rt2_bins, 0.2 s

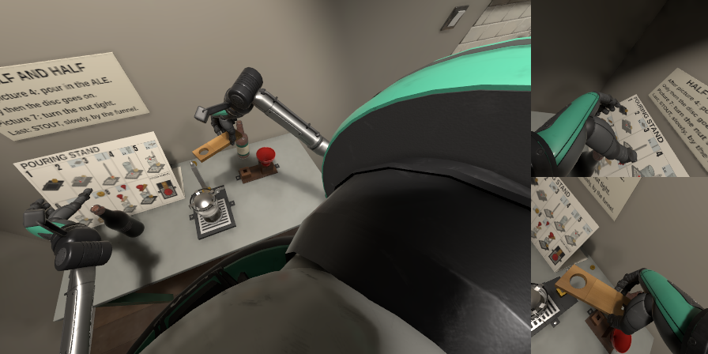R 458 -233 314, 0 1 -100, 100 2 0, 42, tips 15 17 124, 24 74 126, 6 74 125, -10 42 56, -22 42 51. L 561 207 293, 90 -34 -26, -35 -94 -1, 88, tips 15 5 124, 21 -98 126, 4 -98 125, -13 -98 121, -28 -97 106. Base. Head -41 56. Camera 57 -47 710, 42 -37 -83, -66 -75 0

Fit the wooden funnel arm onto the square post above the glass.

0 132 151 133 127 128 158 183 128 128 128 128 128 128 128 128 128 128 128 128 128 128 128 128 128 128 128 128 128 20 128 128 128 128 128 128 128 128 128 128 128 128 128 128 128 128 128 128 128 128
